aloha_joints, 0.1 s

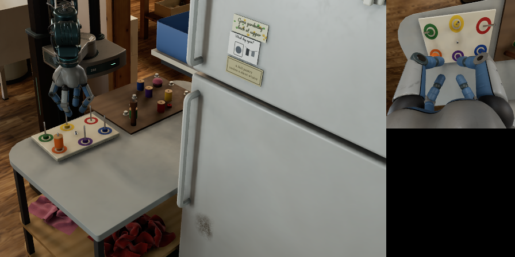R joints 52 -22 38 60 1 82 -70, 575 -375 160, 0 -1 -100, 78 62 0, 46, tips 0 -33 157, 32 0 157, 0 33 157, -33 0 158. Torso joints 530. Camera 1808 -1103 988, -57 62 -54, 70 71 7
[0.908, -0.381, 0.663, 1.050, 0.026, 1.423, -1.225, 0.29, 0.000, -0.033, 0.157, 0.032, 0.000, 0.157, 0.000, 0.033, 0.157, -0.033, 0.000, 0.158, 0.530]

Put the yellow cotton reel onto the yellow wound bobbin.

[0.901, -0.476, 0.531, 1.253, 0.020, 1.362, -1.144, 0.29, 0.000, -0.033, 0.157, 0.033, 0.000, 0.157, 0.000, 0.033, 0.157, -0.033, 0.000, 0.157, 0.530]
